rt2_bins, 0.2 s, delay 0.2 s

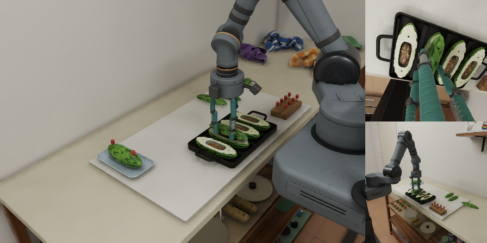R 427 -40 76, 1 -1 -100, 88 -48 1, 57. Base. Camera -132 727 671, 61 -61 -51, -73 -68 -6

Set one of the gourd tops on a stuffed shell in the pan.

0 128 128 123 129 129 130 144 128 128 128
